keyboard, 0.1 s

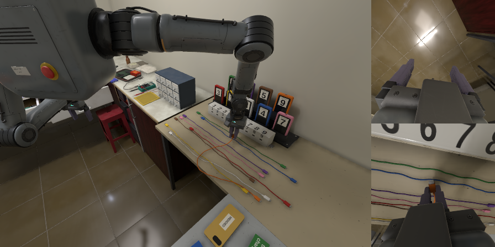R 223 626 674, 0 100 0, 86 0 -51, 15. L -662 587 840, 0 100 0, 98 0 -19, 94. Base. Camera 672, -3 62 78, 100 5 0

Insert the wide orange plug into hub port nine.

R> d20 s10 e4 x14
